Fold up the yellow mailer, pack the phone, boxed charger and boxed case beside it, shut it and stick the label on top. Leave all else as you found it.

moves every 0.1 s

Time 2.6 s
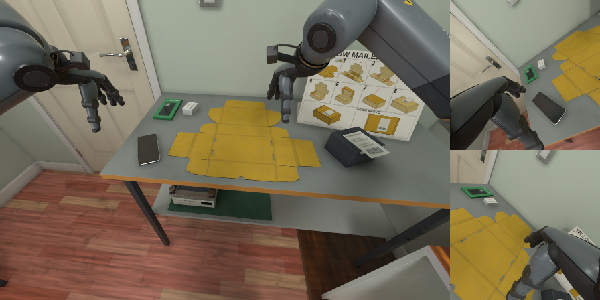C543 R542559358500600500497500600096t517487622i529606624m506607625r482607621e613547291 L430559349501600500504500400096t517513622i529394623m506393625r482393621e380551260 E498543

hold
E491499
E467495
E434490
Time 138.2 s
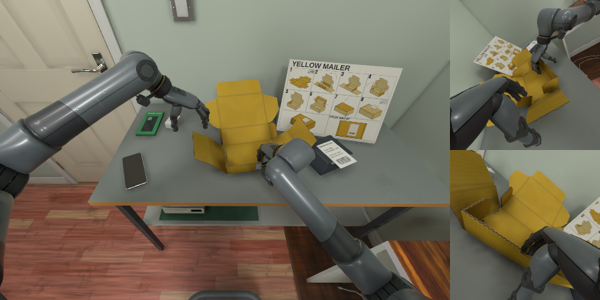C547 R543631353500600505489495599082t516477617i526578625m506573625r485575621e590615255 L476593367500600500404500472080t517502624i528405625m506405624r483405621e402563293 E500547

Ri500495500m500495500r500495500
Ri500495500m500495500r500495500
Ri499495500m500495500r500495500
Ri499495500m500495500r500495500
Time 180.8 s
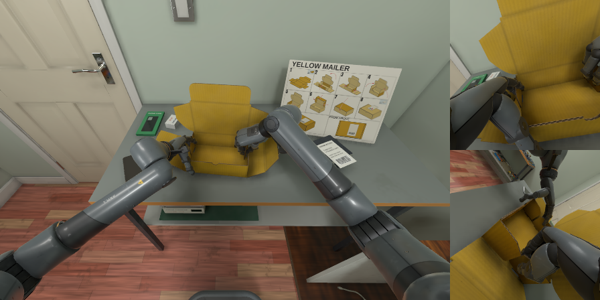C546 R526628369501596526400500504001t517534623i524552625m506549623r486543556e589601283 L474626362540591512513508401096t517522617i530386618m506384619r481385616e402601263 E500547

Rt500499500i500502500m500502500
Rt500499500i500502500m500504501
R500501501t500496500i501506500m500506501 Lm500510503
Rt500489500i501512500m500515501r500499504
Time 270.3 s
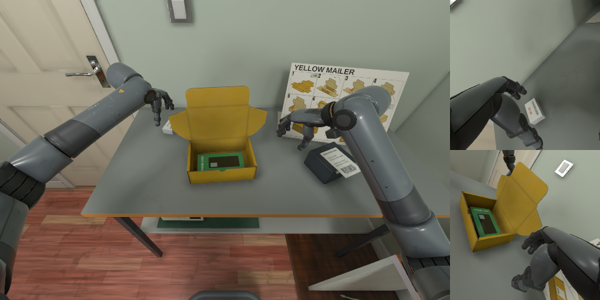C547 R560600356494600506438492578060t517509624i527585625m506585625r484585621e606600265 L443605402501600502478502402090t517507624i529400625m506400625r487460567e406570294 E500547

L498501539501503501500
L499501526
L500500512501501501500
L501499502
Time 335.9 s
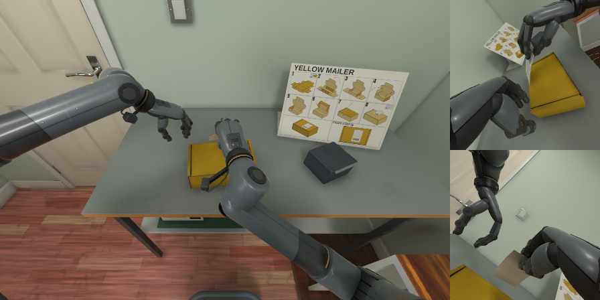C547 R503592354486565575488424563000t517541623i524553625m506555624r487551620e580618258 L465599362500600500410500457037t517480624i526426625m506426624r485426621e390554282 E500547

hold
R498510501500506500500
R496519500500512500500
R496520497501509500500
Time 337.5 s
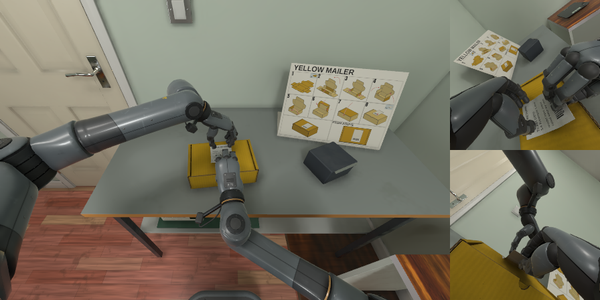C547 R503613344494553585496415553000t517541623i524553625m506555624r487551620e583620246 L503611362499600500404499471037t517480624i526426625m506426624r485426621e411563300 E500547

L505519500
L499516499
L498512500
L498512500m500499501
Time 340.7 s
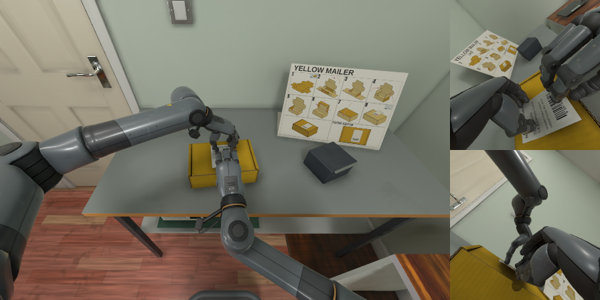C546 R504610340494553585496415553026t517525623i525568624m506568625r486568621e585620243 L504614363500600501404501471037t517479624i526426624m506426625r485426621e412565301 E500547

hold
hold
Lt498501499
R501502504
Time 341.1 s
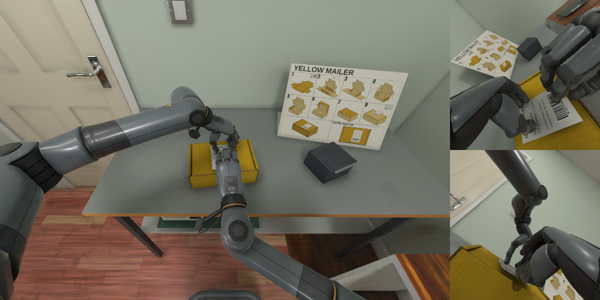C546 R504610340494553585496415553026t517525623i525568624m506568625r486568621e585620243 L504614363500600501404501471037t517480624i526426624m506426625r485426621e412565301 E500547

R501502505
R501502504 Lm500491503
L498513500498500501500t498501500
hold
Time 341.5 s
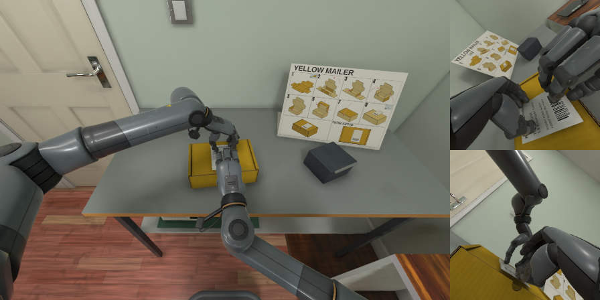C546 R504610341494553585496415553026t517525623i525568624m506568625r486568621e585620244 L504614363501600502404501471037t517480623i526426624m506426624r485426621e412566301 E500547

hold
R502501491 Lt499501501
R506500480499500500500 Lm500490503
R516494480497500500500
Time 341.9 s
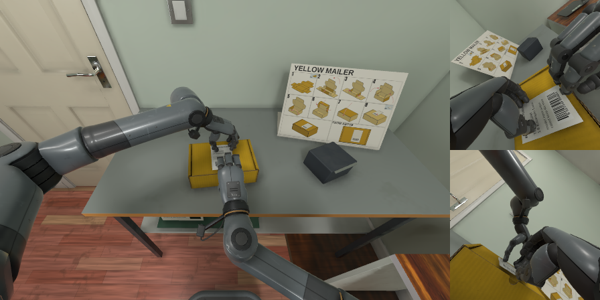C546 R506610334494554584496416554026t517525623i525568624m506568625r486568621e587619240 L504614363501600502404501471037t517480624i526426624m506426625r485426621e412566301 E500547

R525489486495500499500 L499513500
R532486493494500499500e525488484
R537485498494500500500e527485487 L499511500
R542486503494501500500e530482488 L499504500t499502500
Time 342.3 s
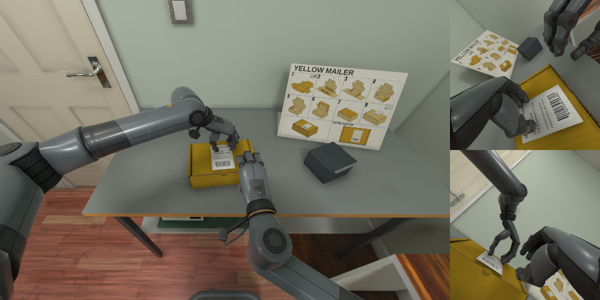C546 R521603330494561579495421561026t517525623i525568624m506568625r486568621e597614232 L504614363500600501404501471037t517479624i526426624m506426625r485426621e412565301 E500547

R545489508495501499500 L499496499t499503500
R547491511496500499500 L501491491t500501500
R546491510497500500500 L502488481m500498500
R541491508498501500500e527470489 L503491472t501499500m500506498
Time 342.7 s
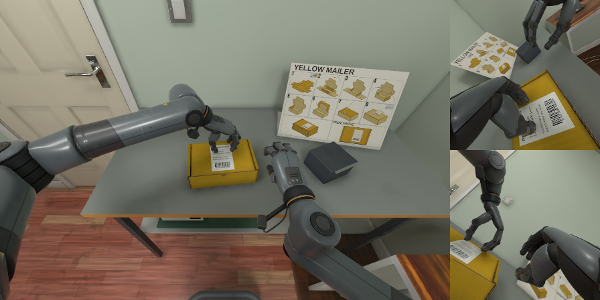C547 R541599334494566575495425566026t517525623i525568624m506568625r486568621e611603226 L504610356500600500404500471043t516481624i526426624m506418627r485426621e409564299 E500547

R533493507498501499500e521474492 L503496469m500508498
R519497505e511486495 L502504476m500507498
L502509484
L501511492
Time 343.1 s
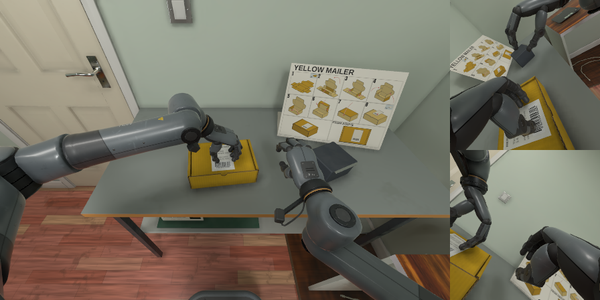C547 R548598335495567574495426567026t517525623i525568624m506568625r486568621e617596224 L505612347500600500404500471039t517481624i526426624m506425625r485426621e406565296 E500547

L500512497
L500513499
L500512500
L499511500
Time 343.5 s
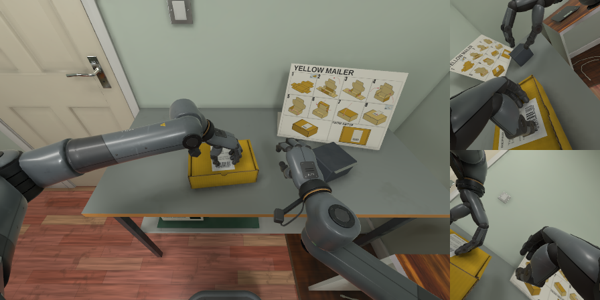C546 R548598336495567574495426567026t517525623i525568624m506568625r486568621e617596225 L505615348500600501404500471039t517481624i526426624m506427624r485426621e406566297 E500547

Lt500499500
Lt500497500i500501500
Lt501493499i500503500m500501500
L498511500t501490498i500505499
Lm500502500
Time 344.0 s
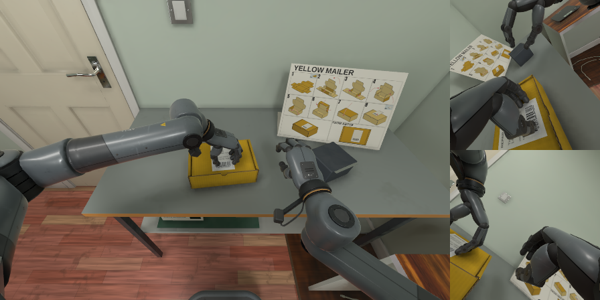C546 R548598336495567574495426567026t517525623i525568624m506568625r486568621e617596225 L506615347500600501404500471037t517480623i526426624m506427624r485426621e406566296 E500547

R500500501 Lt501492499
L498511500t500496500i500503500m500501501r501506500
Lt500498501i500502501m500500501
Lt500500501i500501501
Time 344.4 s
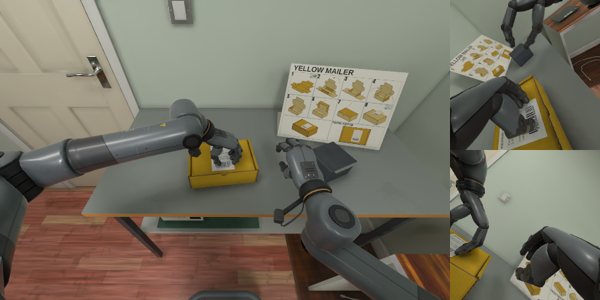C546 R548598336495567574495426567026t517525623i525568624m506568625r486568621e617596224 L506615347500600501404500471032t517477623i526427624m506428624r485430621e406567296 E500547

Lt500501500m500499500
Lt500502500i500499500m500499500
L498505500t500503501
L497493500t500503501m500499501
L491482500500499501500m500499501
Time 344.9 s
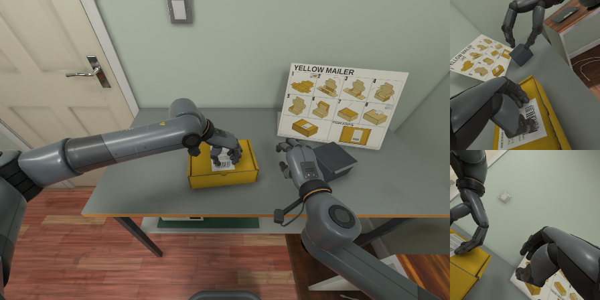C547 R548598335495567574495426567026t517525623i525568624m506568625r486568621e617596224 L505614347500600500404500471036t517479624i526426625m506427624r486432621e405566296 E500547

L479474498500497500500t500502500r499494500
L467478495500495500500t500501500
L457486495500493500500e470481473
L451490495500492500500
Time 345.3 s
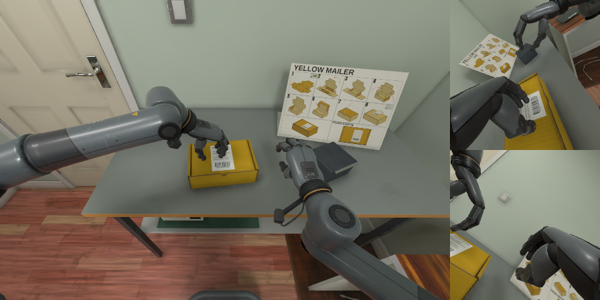C547 R548598335495567574495426567026t517525623i525568624m506568625r486568621e617596224 L492605345500600500407500464037t517480624i526426625m506426625r485426621e395559288 E500547

L450491495500492500500
L450492495499492500500
L452492495499492500500
L456493495499493500500
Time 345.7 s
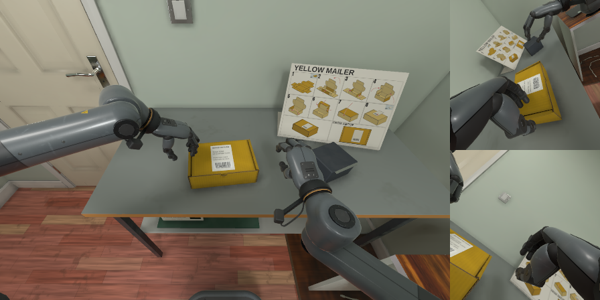C547 R548598335495567574495426567026t517525623i525568624m506568625r486568621e617596224 L470601343500600500412500453037t517480624i526426625m506426625r485426621e384550271 E500547

L462494496500494500500
L474495497500496500500
L489498499
hold
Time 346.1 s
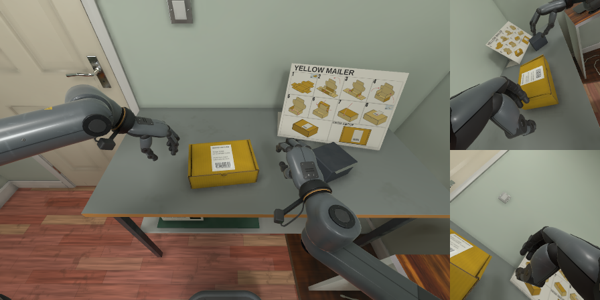C547 R548598335495567574495426567026t517525623i525568624m506568625r486568621e617596224 L458599342500600500415500448037t517480624i526426625m506426625r485426621e381543262 E500547

hold
L500500500
hold
hold
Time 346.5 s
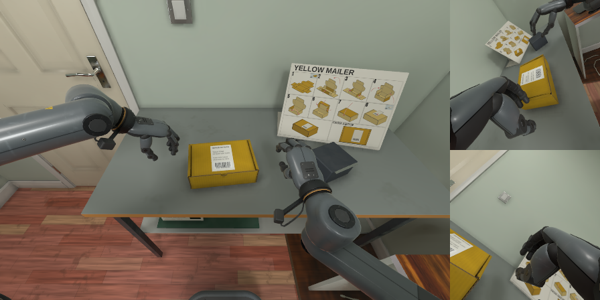C547 R548598335495567574495426567026t517525623i525568624m506568625r486568621e617596224 L458599342500600500415500448037t517480624i526426625m506426625r485426621e381543262 E500547

hold
hold
hold
hold
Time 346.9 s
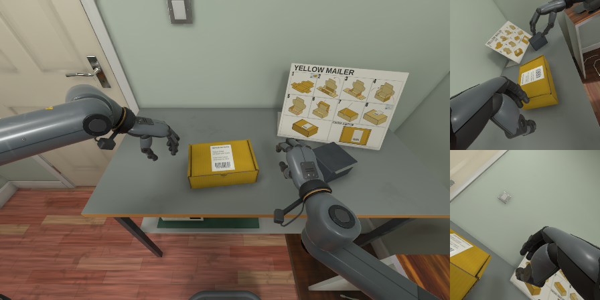C547 R548598335495567574495426567026t517525623i525568624m506568625r486568621e617596224 L458599342500600500415500448037t517480624i526426625m506426625r485426621e381543262 E500547

hold
hold
hold
hold
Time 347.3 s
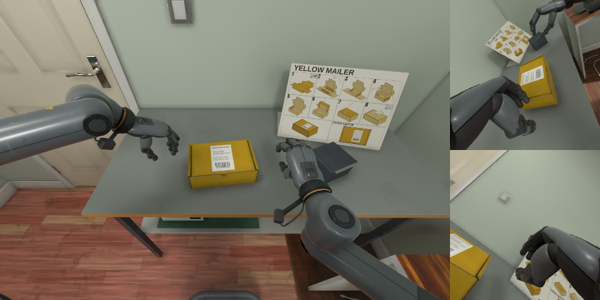C547 R548598335495567574495426567026t517525623i525568624m506568625r486568621e617596224 L458599342500600500415500448037t517480624i526426625m506426625r485426621e381543262 E500547

done
